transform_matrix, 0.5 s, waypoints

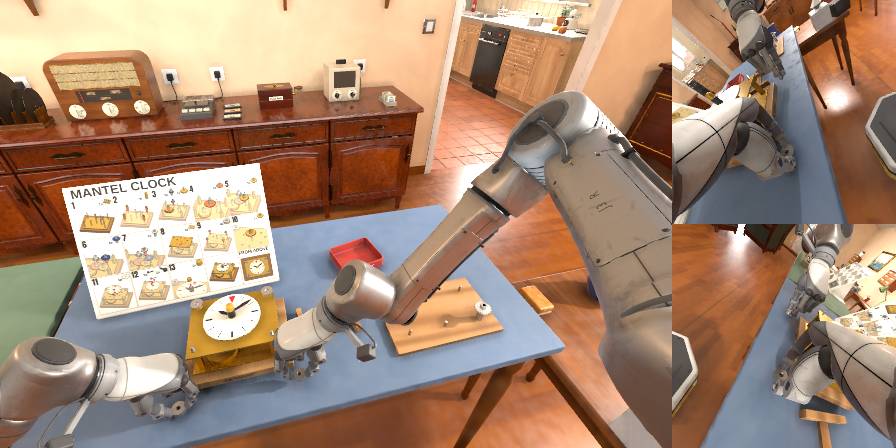R 465 -49 37, 0 2 -100, 18 98 2, 8, tips 16 34 134, 18 68 135, 7 48 68, -11 46 60. L 474 171 19, 1 -3 -100, -26 97 -3, 9, tips 16 -33 134, 18 -67 135, 7 -49 67, -11 -47 60. Base. Camera 140 -24 637, 76 -23 -61, -28 -96 0
right matrix: -0.984 0.177 -0.003 0.465 0.177 0.984 0.024 -0.049 0.007 0.024 -1.000 0.037; gripper: 0.008; thumb: 0.016 0.034 0.134; index: 0.018 0.068 0.135; middle: 0.007 0.048 0.068; ring: -0.011 0.046 0.060
left matrix: -0.966 -0.258 0.009 0.474 -0.259 0.966 -0.028 0.171 -0.002 -0.030 -1.000 0.019; gripper: 0.009; thumb: 0.016 -0.033 0.134; index: 0.018 -0.067 0.135; middle: 0.007 -0.049 0.067; ring: -0.011 -0.047 0.060
base: 0.000 0.000 0.000

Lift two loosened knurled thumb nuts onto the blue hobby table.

right matrix: -0.965 0.262 0.009 0.464 0.262 0.965 0.030 -0.050 -0.001 0.031 -1.000 0.016; gripper: 0.000; thumb: 0.018 0.049 0.129; index: 0.020 0.052 0.130; middle: 0.007 0.049 0.068
left matrix: -0.966 -0.257 0.011 0.474 -0.257 0.966 -0.034 0.171 -0.002 -0.036 -0.999 0.015; gripper: 0.000; thumb: 0.014 -0.047 0.130; index: 0.019 -0.053 0.130; middle: 0.007 -0.049 0.068
